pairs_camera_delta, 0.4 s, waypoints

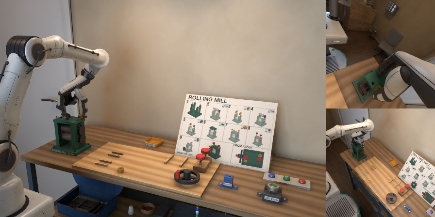R -426 30 1431, 2 96 28, -100 3 -6, 56, tips 14 15 178, 34 92 178, 9 92 178, -14 57 93, -30 56 84. Base. Camera 609, 0 -96 -28

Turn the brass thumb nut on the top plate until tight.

position x=+16 y=-7 z=+30 rotation rx=+0.1 ry=-1.4 rz=+0.6 grip=-36 thumb thumb_x=+4 thumb_y=+33 thumb_z=-4 middle middle_x=+0 middle_y=+0 middle_z=+0 ring ring_x=+0 ring_y=+0 ring_z=+0 little little_x=+0 little_y=+0 little_z=+0 | base forward=+0 left=+1 turn_left=+0.2
